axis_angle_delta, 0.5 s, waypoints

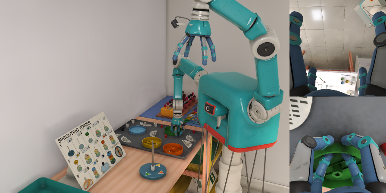R 114 -491 19, 0 -1 -100, 79 -61 0, 22, tips 0 -18 123, 17 0 123, 0 18 123, -18 0 123. L 394 334 716, 10 0 -100, 0 -100 0, 126, tips 0 73 123, 73 0 123, 0 -73 123, -73 0 123. Base. Camera 839 1264 916, -26 -91 -31, -96 28 -2

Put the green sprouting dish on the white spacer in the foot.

right position: 0.0 0.0 0.0; gripper: 0.5; thumb: 0.0 0.9 0.0; index: -0.8 0.0 0.0; middle: 0.0 -0.9 0.0; ring: 0.7 0.0 0.0
left position: 0.0 0.0 0.0
